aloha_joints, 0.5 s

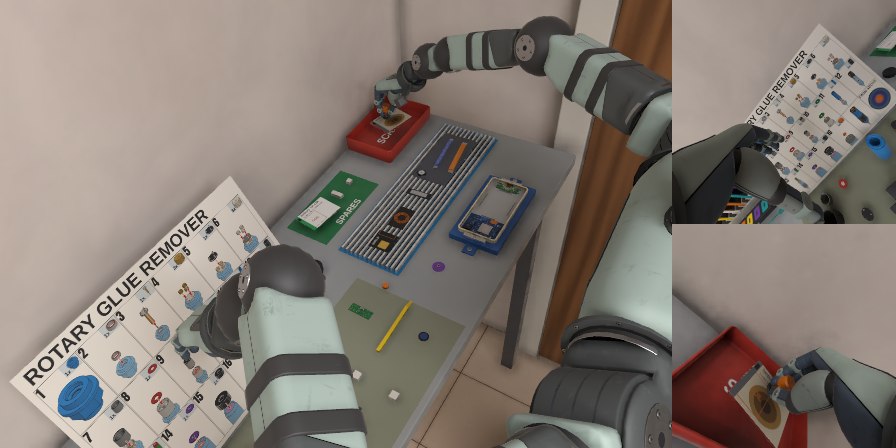R joints 100 31 12 42 3 -16 -24, 690 -464 59, 9 -3 -100, 97 -21 9, 0, tips 13 36 104, 19 48 105, 6 43 105, -8 36 47. L joints 148 62 56 121 72 0 -34, 468 292 268, 0 0 -100, -100 0 0, 81, tips 13 10 103, 18 -89 104, 3 -89 105, -11 -90 102. Torso joints 763. Base. Camera 90 513 879, 45 -54 -71, -83 -54 -11
[2.576, 1.086, 0.984, 2.109, 1.260, -0.007, -0.596, 1.00, 0.013, 0.010, 0.103, 0.018, -0.089, 0.104, 0.003, -0.089, 0.105, -0.011, -0.090, 0.102, 1.742, 0.538, 0.213, 0.741, 0.046, -0.276, -0.424, 0.00, 0.013, 0.036, 0.104, 0.019, 0.048, 0.105, 0.006, 0.043, 0.105, -0.008, 0.036, 0.047, 0.763, 0.000, 0.000, 0.000]

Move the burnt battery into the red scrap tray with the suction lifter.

[2.577, 1.087, 0.984, 2.110, 1.260, -0.006, -0.595, 1.00, 0.013, 0.010, 0.103, 0.018, -0.089, 0.104, 0.003, -0.089, 0.105, -0.011, -0.090, 0.102, 1.621, 0.525, 0.240, 0.636, 0.011, -0.277, -0.403, 0.01, 0.015, 0.046, 0.101, 0.018, 0.039, 0.102, 0.005, 0.041, 0.104, -0.008, 0.036, 0.047, 0.763, 0.000, 0.000, 0.000]
